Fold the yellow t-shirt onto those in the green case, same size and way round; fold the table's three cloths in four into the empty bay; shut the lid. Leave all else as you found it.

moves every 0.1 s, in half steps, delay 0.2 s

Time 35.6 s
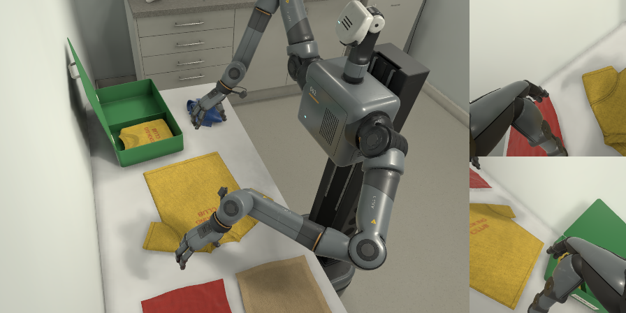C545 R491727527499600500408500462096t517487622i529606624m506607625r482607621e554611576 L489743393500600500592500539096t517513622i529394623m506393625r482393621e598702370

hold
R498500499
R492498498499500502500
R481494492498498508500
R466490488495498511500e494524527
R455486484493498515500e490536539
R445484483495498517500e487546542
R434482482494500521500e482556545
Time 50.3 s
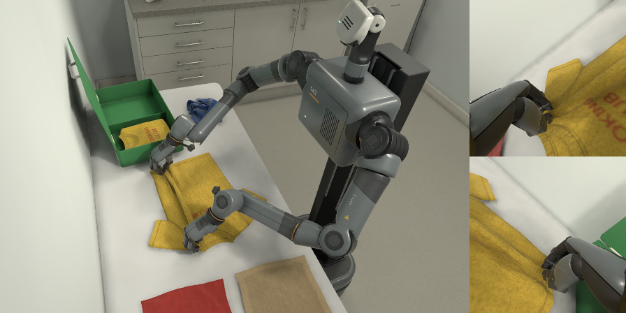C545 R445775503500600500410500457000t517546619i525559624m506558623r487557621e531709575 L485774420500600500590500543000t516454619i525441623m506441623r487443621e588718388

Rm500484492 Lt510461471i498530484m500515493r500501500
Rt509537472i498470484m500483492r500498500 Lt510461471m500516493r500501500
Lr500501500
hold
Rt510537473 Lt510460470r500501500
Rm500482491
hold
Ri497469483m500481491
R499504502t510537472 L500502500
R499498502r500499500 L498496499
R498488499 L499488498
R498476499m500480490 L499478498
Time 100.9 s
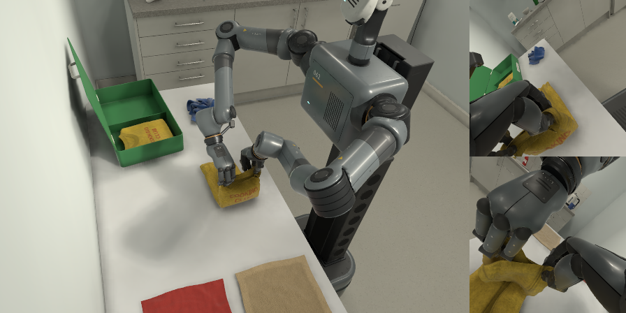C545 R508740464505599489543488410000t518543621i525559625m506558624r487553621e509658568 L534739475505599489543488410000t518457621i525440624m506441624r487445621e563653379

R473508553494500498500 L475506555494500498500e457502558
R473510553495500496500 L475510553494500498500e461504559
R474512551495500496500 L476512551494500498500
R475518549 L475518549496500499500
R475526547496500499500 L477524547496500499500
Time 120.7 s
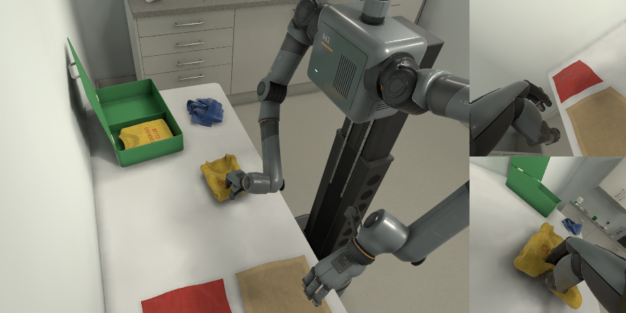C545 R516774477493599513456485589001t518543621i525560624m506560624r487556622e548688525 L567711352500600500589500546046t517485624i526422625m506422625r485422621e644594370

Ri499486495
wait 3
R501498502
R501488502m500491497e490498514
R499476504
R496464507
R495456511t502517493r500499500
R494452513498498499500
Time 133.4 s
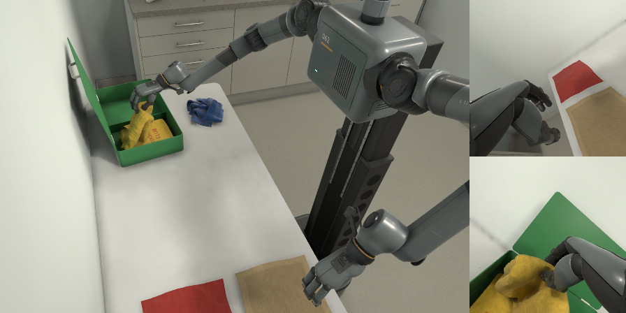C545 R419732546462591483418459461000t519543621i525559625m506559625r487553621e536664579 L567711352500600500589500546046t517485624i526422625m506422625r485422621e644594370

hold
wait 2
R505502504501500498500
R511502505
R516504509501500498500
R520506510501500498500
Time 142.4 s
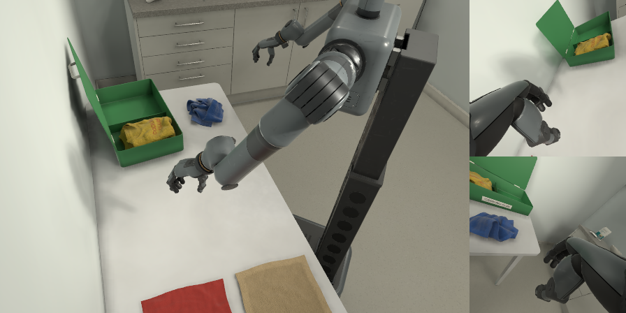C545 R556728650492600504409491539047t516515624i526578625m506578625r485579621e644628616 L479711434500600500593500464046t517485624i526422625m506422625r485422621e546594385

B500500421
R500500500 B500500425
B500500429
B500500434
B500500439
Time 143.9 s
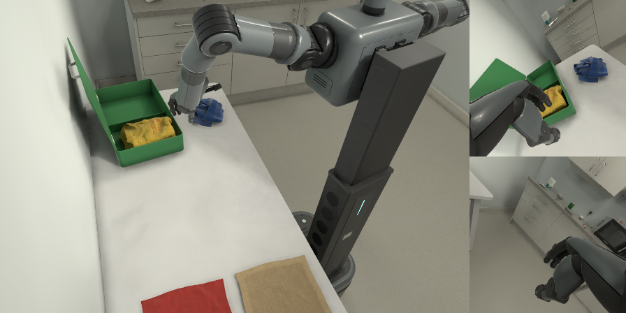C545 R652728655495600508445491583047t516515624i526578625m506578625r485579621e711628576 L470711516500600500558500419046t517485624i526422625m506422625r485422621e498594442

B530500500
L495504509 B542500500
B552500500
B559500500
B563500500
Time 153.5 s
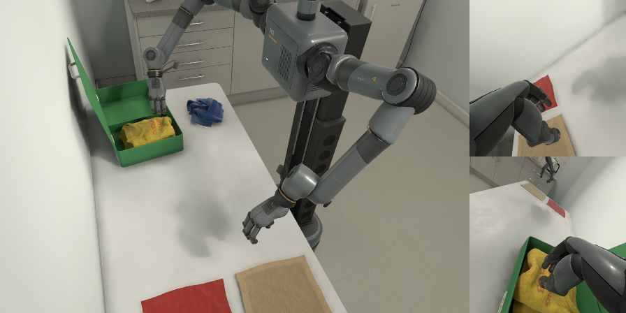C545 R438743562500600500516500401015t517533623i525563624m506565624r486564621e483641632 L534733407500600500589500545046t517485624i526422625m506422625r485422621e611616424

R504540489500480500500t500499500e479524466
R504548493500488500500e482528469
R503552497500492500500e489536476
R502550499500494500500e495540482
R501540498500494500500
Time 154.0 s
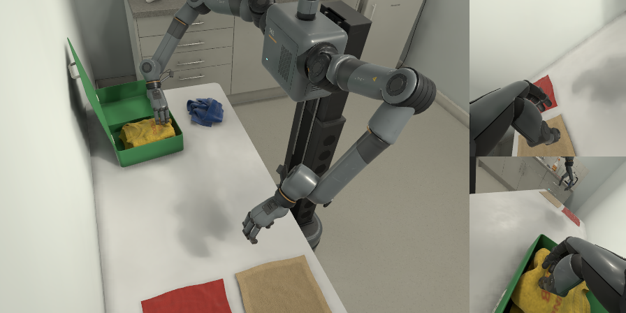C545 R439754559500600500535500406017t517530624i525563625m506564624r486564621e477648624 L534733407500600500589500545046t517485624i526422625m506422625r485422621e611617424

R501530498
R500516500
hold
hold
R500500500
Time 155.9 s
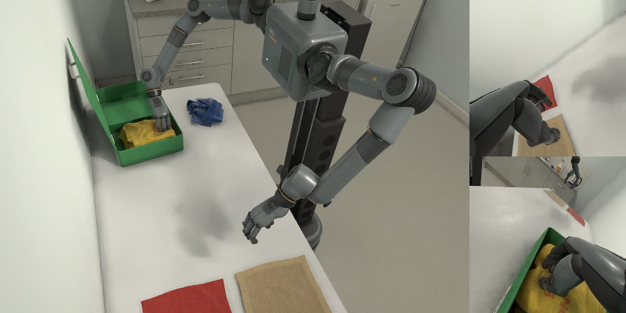C545 R439762558500600500538500407017t517530624i525563625m506564624r486564621e476656620 L534733407500600500589500545046t517485624i526422625m506422625r485422621e611617424

R497504503t500495500i500504500m500504500r500504500
Rt500497500i500501500m500501500r500502500
R496500505t500492500i501506500m500505500r499507500
R496500505t500496500i500503500m500501500r500503500
R498502506t500491500i501507500m500505500r499508500
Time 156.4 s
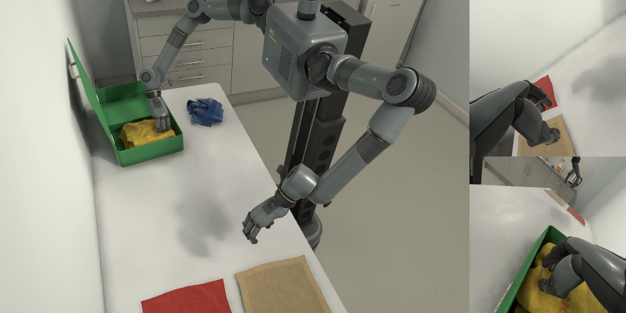C545 R439763559500600500538500408023t517527623i525566625m506566624r486567621e476657620 L534733407500600500589500545046t517485624i526422625m506422625r485422621e611617424

R499502504t500495500i500501500m500501500r500504500
R499500504t500490500i501506500m500506500r499508500
R499500504t500494500i500503500m500502500r500504500
R498500506t500490500i501508500m500506500r499508500
Rt500493500i500505500m500503500r500503500
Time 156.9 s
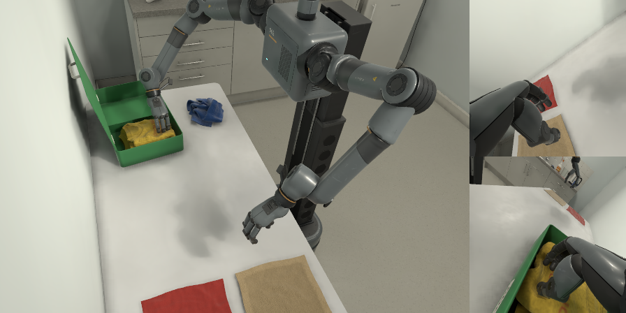C545 R438763560500600500538500407036t517520623i526572624m506572624r485576621e477657620 L534733407500600500589500545046t517485624i526422625m506422625r485422621e611617424

R496500505t500489500i501509500m500506500r499506500
R496502505i501507500
R499502504i501506500
hold
Rt500502500i500500501m500500501r500499500
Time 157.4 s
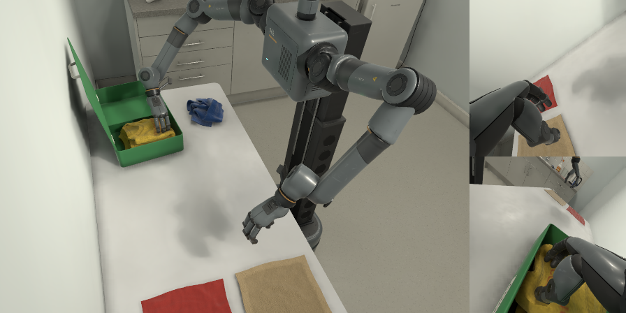C545 R438763561500600500538500407052t517511623i527582624m506578624r484583621e477657620 L534733407500600500589500545046t517485624i526422625m506422625r485422621e611617424

Rt501516499i499492500m500497500r501492500
Rt502525497i499486499m500494499
Rt502526495i499484497m500492498r501492500
Rt501516496i499489498m500492499r501492500
Rt500509498i499492499m500492499r501491500
R500490500t499499501i500498500m500495500r501493500
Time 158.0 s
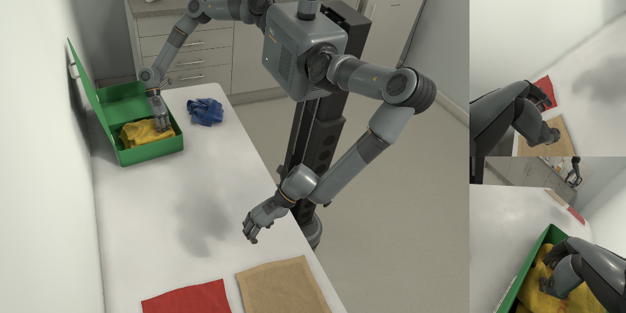C545 R438763561500600500538500407021t518533621i526569623m506573623r485576621e477657620 L534733407500600500589500545046t517485624i526422625m506422625r485422621e611617424

R500478500t499495503i500500501m500497501r501494500
R500462500500502500500t499494503r500495500
R501448498500506500500t500494502i500501501r500496500
R501444496500510500500t499491502i500502501m500502501r500499500
R504450495500516500500t499487502i501508501m500508501r499510500
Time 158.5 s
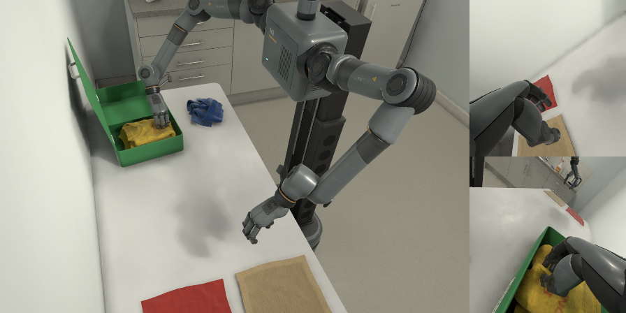C545 R438759561500600500537500407013t517535621i525565624m506565624r486564621e477654622 L534733407500600500589500545046t517485624i526422625m506422625r485422621e611617424

R505458491500520500500t500484501i501513500m500513500r499513500
R504478493500514500500t500488500i501511500m500511500
R503494497r499508500
Rt500497500
hold
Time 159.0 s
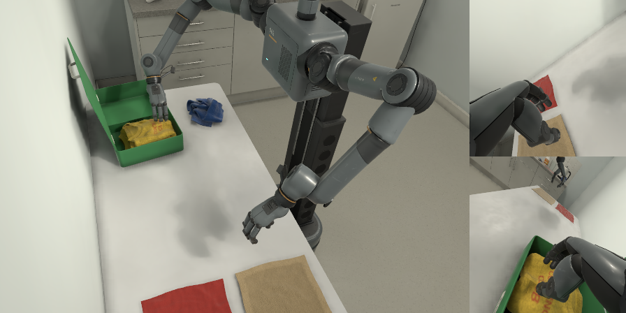C545 R438747560500600500525500403043t517518624i526577624m506577624r485575621e479645628 L534733407500600500589500545046t517485624i526422625m506422625r485422621e611617424

R501498498500502500500
R504494495500506500500
R507488490500512500500
R511482485500518500500
R513478479500522500500
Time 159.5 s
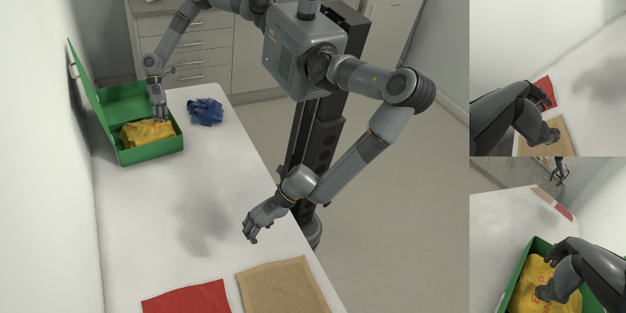C545 R439747559500600500523500403048t517515624i526579624m506579625r485579621e480645628 L534733407500600500589500545046t517485624i526422625m506422625r485422621e611617424

R516474476500528500500
R517474472500530500500
R518476470500530500500
R517478472500530500500
R518482470498530499500
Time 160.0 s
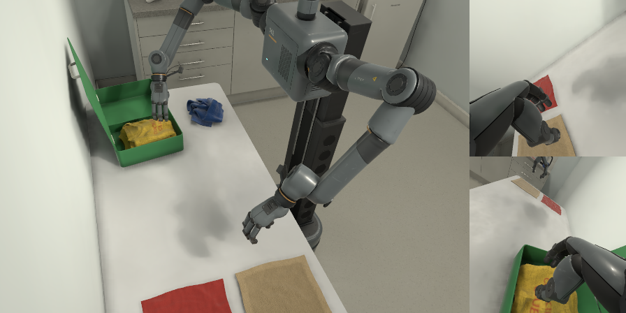C545 R442741553500600500501500400048t517515624i526579624m506579625r485579621e482639631 L534733407500600500589500545046t517485624i526422625m506422625r485422621e611617424

R520486470498530499500
R520490470498530501500
R520490468498530501500
R520492468498530501500
R520492468498530501500
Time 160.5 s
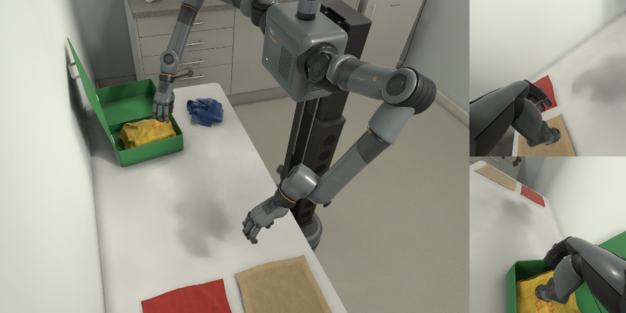C545 R447737545500600499473499404048t517515624i526579624m506579625r485579621e481632630 L534733407500600500589500545046t517485624i526422625m506422625r485422621e611617424

R520492468497530503500
R520492468497530503500
R520494468498530501500e486494471
R521496467498530501500e486508477
R523498467497530503500e486518479
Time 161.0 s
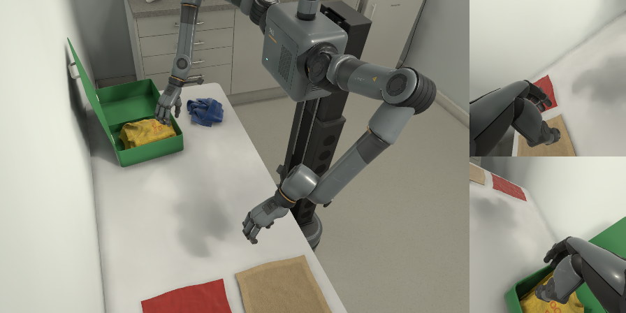C545 R452734536497600496447495416048t517515624i526579624m506579625r485579621e477625621 L534733407500600500589500545046t517485624i526422625m506422625r485422621e611617424

R520498468497530503500e486524483
R519498472498526501500e489528488
R515498477499520502500e491528489
R512498483499516502500e492522491
R508500488499510502500e494516492
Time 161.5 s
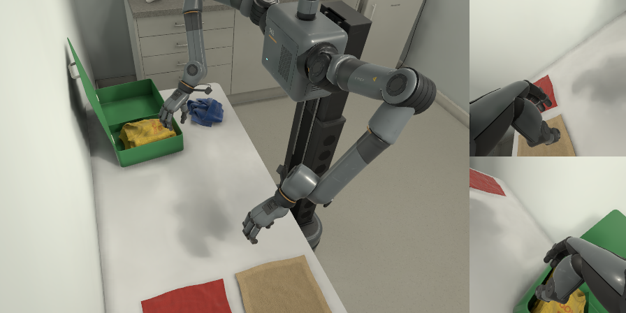C545 R457734528495600495426493433048t517515624i526579624m506579625r485579621e474629616 L534733407500600500589500545046t517485624i526422625m506422625r485422621e611617424

hold
hold
hold
hold
L498500501
L489502503500504500500
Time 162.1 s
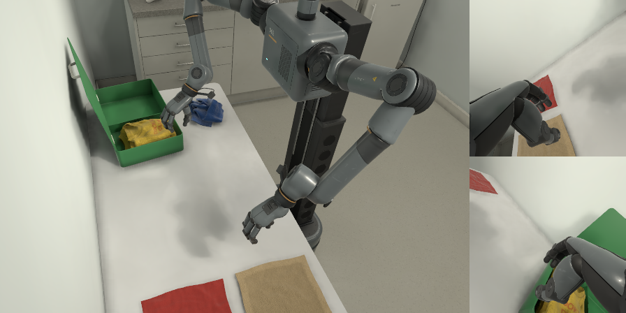C545 R459733525493600495421492439048t517515624i526579624m506579625r485579621e472633614 L534733407500600500589500545046t517485624i526422625m506422625r485422621e611617424

L477504506498508501500
L465506510495510503500
L455508516494514505500
L446510519494516505500
L437510521494518506500
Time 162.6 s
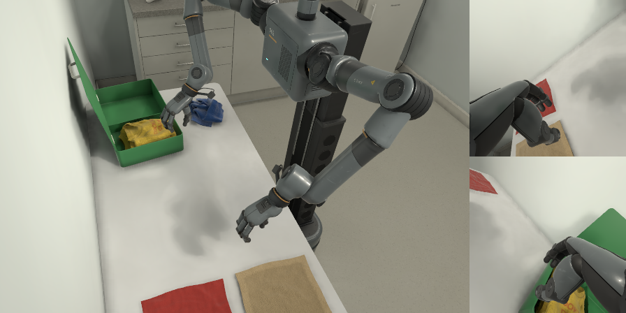C545 R459733525493600495421491439048t517515624i526579624m506579625r485579621e472633614 L528734408498600498592502540046t517485624i526422625m506422625r485422621e610619423

L433512521494516506500e485552481
L430510523492516506500e493560483
L436514524494514506500e498572487
L438510519494512506500e499576491
Re500502500 L449512510494508505500e507580498
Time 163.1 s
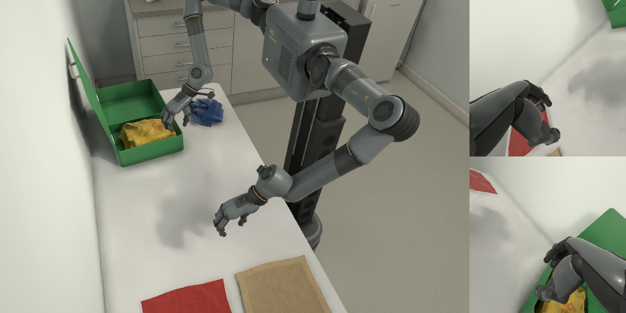C545 R459733525493600495421491439048t517515624i526579624m506579625r485579621e473633614 L511737414493600493596509525046t517485624i526422625m506422625r485422621e606632418

L460512500494504505500e513586506
R500498500 L476512490e527582515
L494516479498498499500e533582523
L514518469501496496500e541578531
L533522460502494494500e546578541
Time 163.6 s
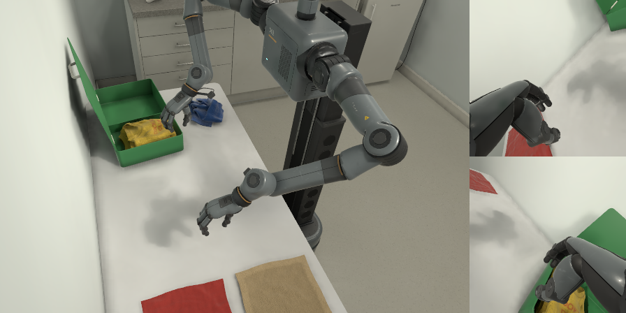C545 R459733525493600495421491439048t517515624i526579624m506579625r485579621e473633614 L500741414489599490597512521046t517485624i526422625m506422625r485422621e608653418

L549524454504494493500e551568547
L565526453504494493500e553558552
L579524453504494493500e554550556
L589524454506496494500e553544560
L594522458506496494500e549534559
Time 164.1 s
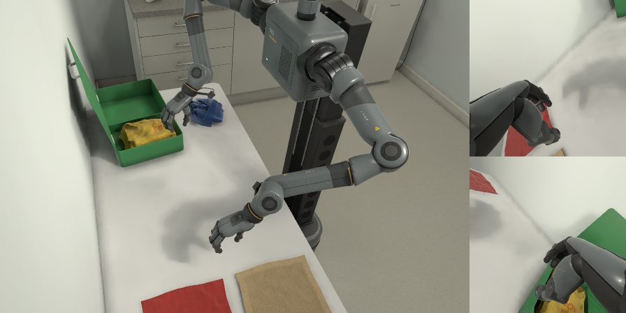C545 R459733525493600495421491439048t517515624i526579624m506579625r485579621e473633614 L513747403496600494596506526046t517485624i526422625m506422625r485422621e620671429

L593518464504496495500e544524555
L591516469503496497500e541518552
L583512475e534512546
L570508482501498498500e528508538
L557504486501498498500e520504529
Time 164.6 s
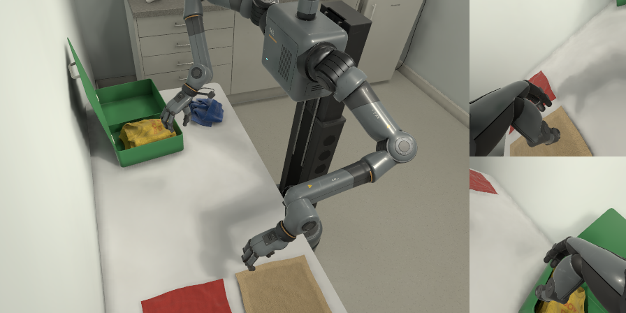C545 R459733525493600495421491439048t517515624i526579624m506579625r485579621e473633614 L538752393499600499595501530046t517485624i526422625m506422625r485422621e633679444

L538502491e513502519
L521502494e507502511
hold
L500500500500498500500
hold
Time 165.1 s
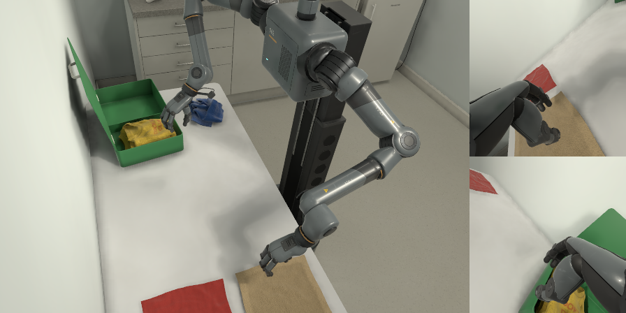C545 R459733525493600495421491439048t517515624i526579624m506579625r485579621e473633614 L549753390500600500595500531046t517485624i526422625m506422625r485422621e639681451

hold
L502520501
L504542499
L504552499
L502546501
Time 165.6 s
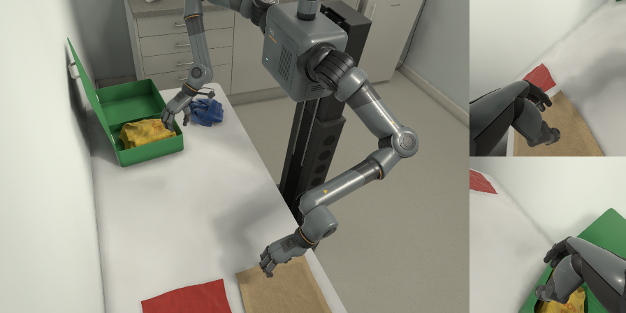C545 R459733525493600495421491439048t517515624i526579624m506579625r485579621e473633614 L550756391500600500595500532046t517485624i526422625m506422625r485422621e638681451

L504540501
L504536501
L504534501
L502530499
L500524500
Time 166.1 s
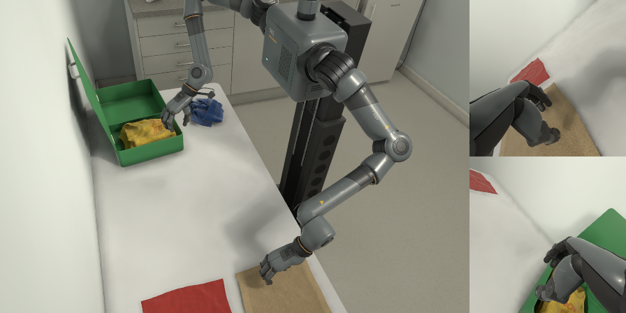C545 R459733525493600495421491439048t517515624i526579624m506579625r485579621e473633614 L550768391500600500595500532046t517485624i526422625m506422625r485422621e635686452

L500520500
L502516501
L500514500
L500508500
L500506500i500499500
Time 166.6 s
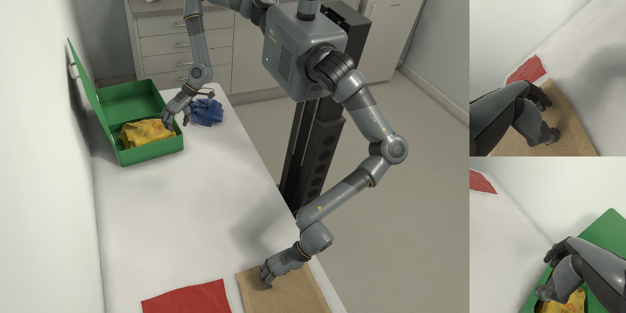C545 R459733525493600495421491439048t517515624i526579624m506579625r485579621e473633614 L551774391500600500595500532046t517485624i526422625m506422625r485422621e633688452

Lm500499500
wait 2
L496506511
L492506525m500498501
L486504540
L480504552
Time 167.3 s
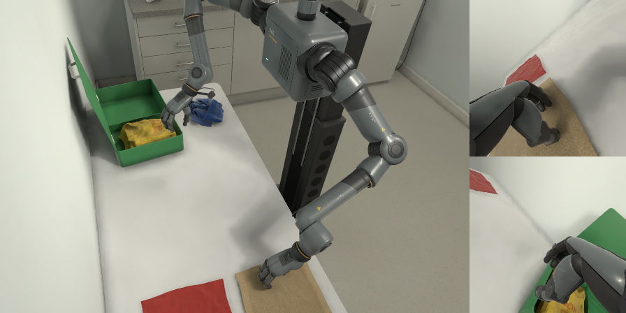C545 R459733525493600495421491439048t517515624i526579624m506579625r485579621e473633614 L550774391500600499595501532046t516485624i526422624m506422624r485422621e633689452

L474506565
L470506572t501500500
L468504576502498499500
L468504576i500499501
L467504574t501500500
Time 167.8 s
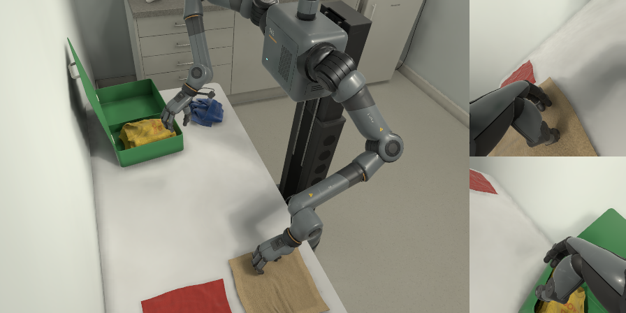C545 R459733525493600495421491439048t517515624i526579624m506579625r485579621e473633614 L544774405500600499595501532047t516485624i526422624m506421625r485422621e634693461

L467504574
L467506574500498500500i500499500
L466506575
L467504574
L465504573t501501500
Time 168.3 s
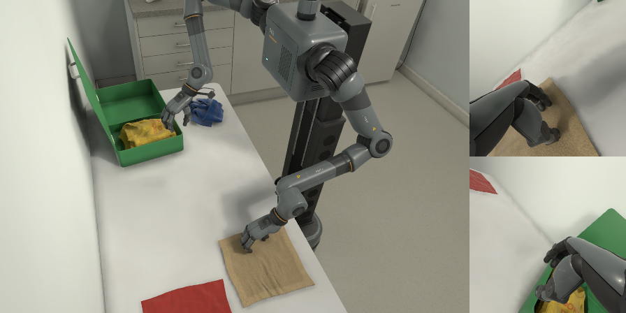C545 R459733525493600495421491439048t517515624i526579624m506579625r485579621e473633614 L535774424500600499594501533046t517484623i526421625m506421625r485422621e631700475

L463504572502498499500
L463504572i500500499
L461504572t500501500e478512539
L460504569500498500500e486506519
L460504569e489506503
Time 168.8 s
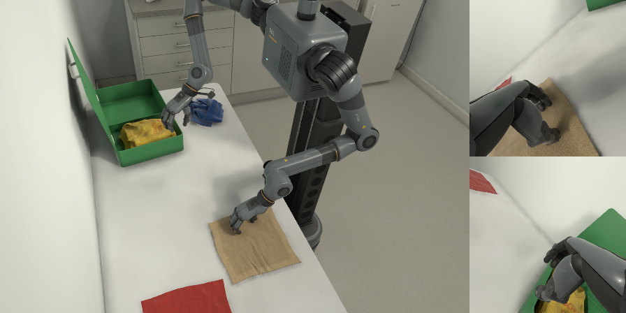C545 R459733525493600495421491439048t517515624i526579624m506579625r485579621e473633614 L526774442500600500594500535047t517485623i526421625m506421625r485422621e626705489

L460504569m500500499e487508494
L458504569502498499500m500500499e485510489
L458504569m500499500e479510485
L456504568m500499501e476512482
L456504568500498500500i500499501e473514485
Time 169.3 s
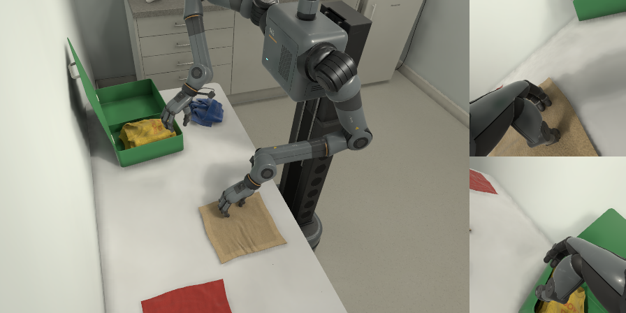C545 R459733525493600495421491439048t517515624i526579624m506579625r485579621e473633614 L515774460500600500593500536047t517485623i526422624m506422624r485422621e622708490

L457504566e466516494
L455504566e464516489
L459504559t500500501e461516476
L466504550e464514481
L473504540502498501500e471510491
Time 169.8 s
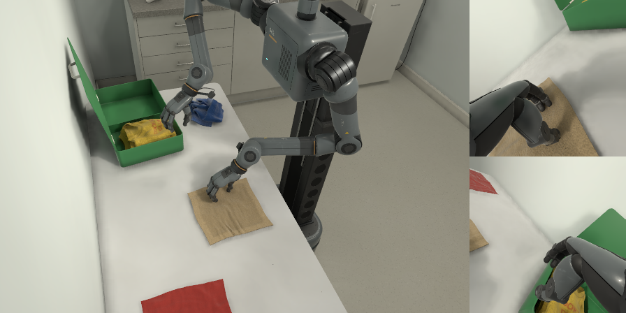C545 R459733525493600495421491439048t517515624i526579624m506579625r485579621e473633614 L503774478500600499593500537047t517485623i526422625m506422624r485422621e614711487

R500500500 L480504530e477506493
hold
L499504504
L500504500t501500500
Lm500500501
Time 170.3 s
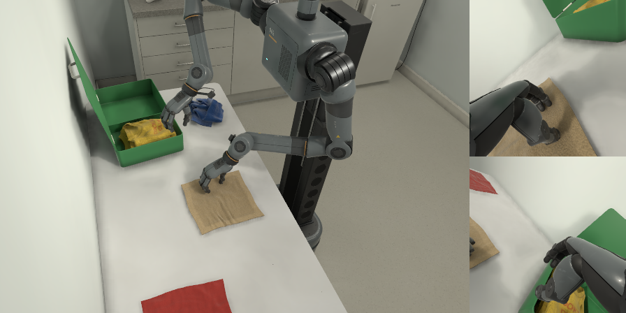C545 R459733525493600495421491439048t517515624i526579624m506579625r485579621e473633614 L497774487499600500593501538047t516485624i526422625m506421624r485422621e608714484

Lt501500499
R502502499500502500500 L502494499
R507506498501504498500e499512498 L502484499i500500499
R512510493501506498500e497522497 L502470494
R517514491501508498500e495526490 L505462491m500500499
R525518487501508498500e491526481 L507466483
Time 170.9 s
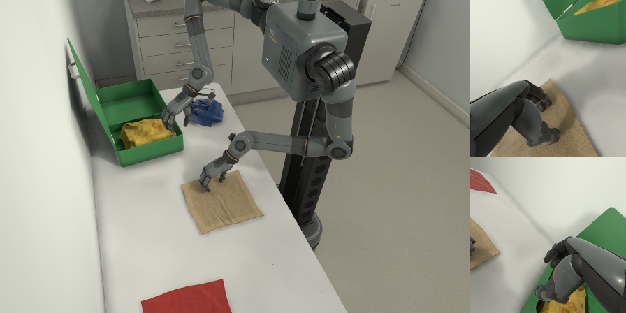C545 R460734525494600495420492441048t517515624i526579624m506579625r485579621e472634614 L497772487499600500593500538047t517485623i526422624m506421625r485422621e608713484

R531522480503508497500r500499500 L512476474
R535526473503508497500 L516482461i500500501
R539530468501508498500t500501500i500499500m500499500 L522486448
R540530466501506498500 L525488439i500501500m500501500
R543530463502506499500i500500501m500499500r500499500 L528490435m500500501
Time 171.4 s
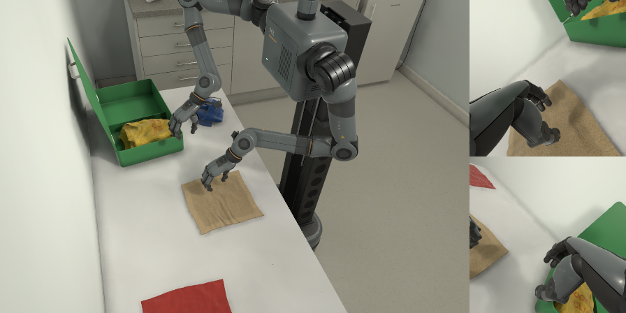C545 R468740520496600497415495447048t517515624i526579624m506579625r485579621e470641608 L500765480499600500593500538047t517485623i526421625m506421624r485422621e611712481

R543532461503508497500t500501500i500499500e494540438 L529490433t499499500i500501500m500501500
R541534460501508496500e497538441 L528494435
R539534462501506498500e502540446 L524498442
R537534461501506498500e506542447 L522498448r500501500
R537532461501506498500m500499500 L520500454
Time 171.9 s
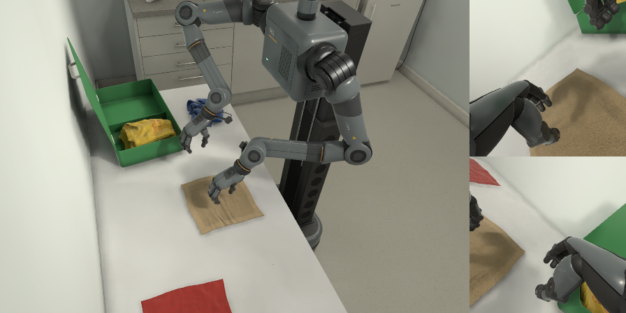C545 R479749510498600499412498453045t517516624i526577625m506578625r485578621e468652593 L507762463499600500593501538045t517484623i526423625m506422625r485422621e619708473

R538532457501506498500 L520504456
R539530455500506500500 L520506456
R538532457500506500500e521540446 L519508458i500501500
R533534460500506500500t500501500 L517510464
R528536465500506500500 L513512472
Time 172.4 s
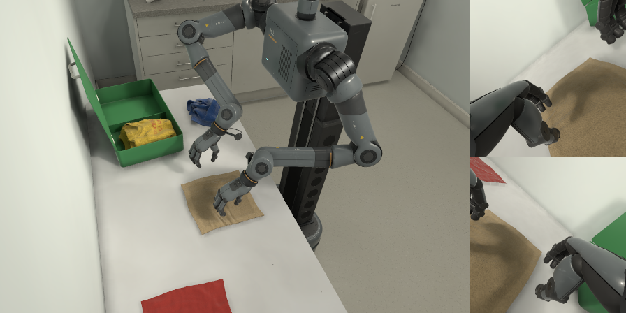C545 R489757499499600500409499458045t517516624i526577625m506577625r485578621e471664579 L512763450499600500593500538045t516484623i526423625m506422624r485423621e624703467

R520540475501504498500 L508518480
R513544485501502498500 L505524489
R507546492500502500500e518526482 L502532494
R504544495e517522486 L501538498
R501536498e512518493 L500536500
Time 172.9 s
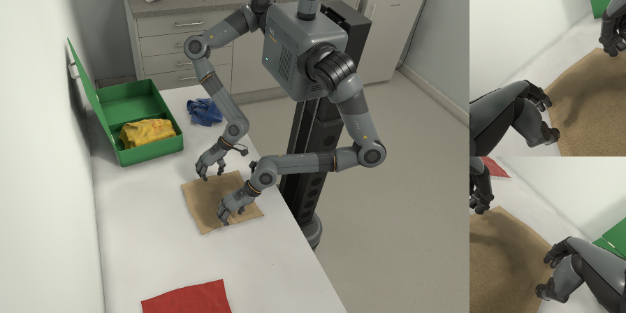C545 R495768491500600500408500462044t517517624i526577625m506577625r485578621e477674569 L515768444500600500593500538044t516484623i526423625m506422624r485423621e625701464

R502526501e509512497 L500528500
L500514500
R501506502 L502506501
Lt501499500i500499500
hold
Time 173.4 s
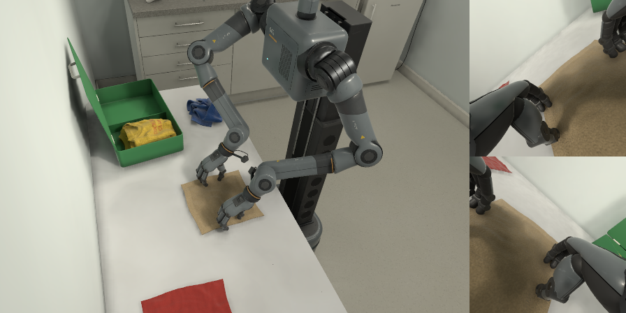C545 R495774491499600500408499462044t517517623i526577624m506577624r485578621e480678567 L515774444499600500593501538044t516484623i526424625m506423624r485423621e623703466

Rt500502500i500498500m500498500r500497500 Lt501497500i500502500m500502500r500503500
Rt500504500m500499500r501494500 Lt501496500m500501500r501506500
Rt501511499i500494500m500497500 Lt501489499i500506499m500503500
Rt501518497i499491499m500495499r500496500 Lt501483497i499510498m500505499
Rt501518496i499490498m500494499r500497500 Lt501483497i499510498m500506499r500503500
R500506500t501513496i499491498m500494499r500496500 Lt501487497i499508499m500505499r500504500
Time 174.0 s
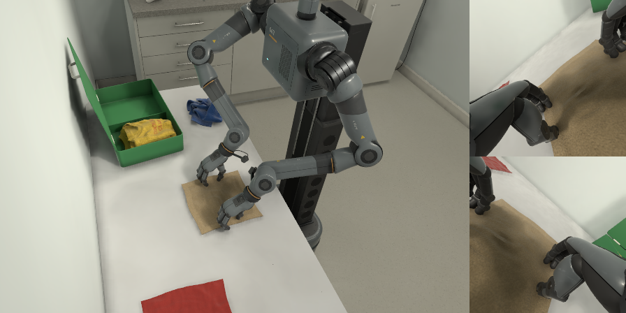C545 R495775491499600500408499462035t517523623i526574624m506575624r485572621e480678567 L515774444499600500593501538034t517477623i526427624m506425624r485428621e623703466

Rt501508498i499493499m500494500r500496500 Lt501492498i499507499m500505500r500505500
Ri500495500m500495500r500496500 Lt500494499i500506499m500505500r500505500
Rt500504500i500496500r500497500 Li500505499m500504500
Rt500505499i500495499m500496500r500496500 Lt500496499i500505499m500504500r500504500
Rt500505499i500495499m500496500r500496500 Lt500496499i500505500m500503500r500504500
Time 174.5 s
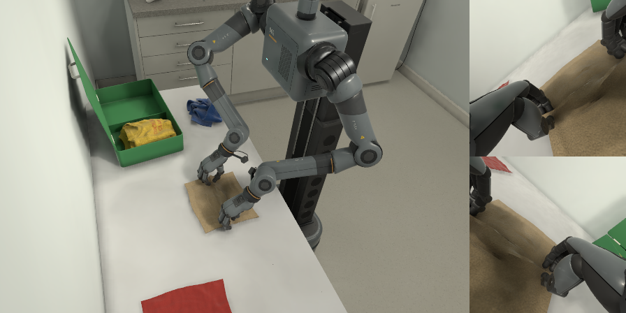C545 R495775491499600500408499462010t518539620i525563623m506566623r486566621e481678567 L515775444499600500593501538007t518460620i525438622m506434623r486435621e623703466

Rt500506499i500494499m500496500r500496500 Lt500496499m500503500
Lt500495499i500505499m500503500r500503499
Rt500506498i499494499m500497500r500498500 Lt501494499i500506499m500503500
Rt500507498i499493499m500497500r500498500 Lm500503500r500503500
Rm500496499r500498500 Lt501493498i499507498m500503500
Rt501508498i499492498r500498500 Li499508498m500503500r500503500
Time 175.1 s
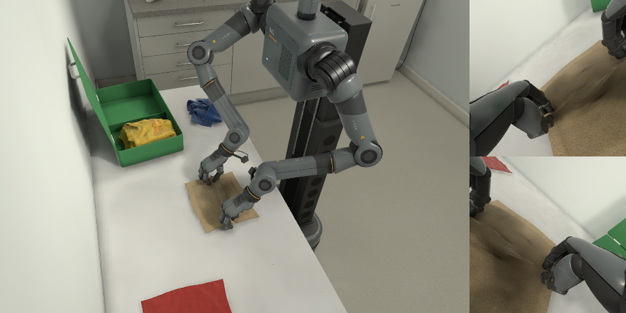C545 R495775491499600500408499462005t518541620i525562623m506562623r486561621e481678567 L515775444499600500593501538003t518459620i525440623m506438623r486440621e623703466

Rt501509497m500496499r500497500 Lt501492497m500503499
Ri499492497 Lr500502500
Ri499491497m500496499 Lt501491497i499509497m500503499
Rr500499500 Lr500501500
hold
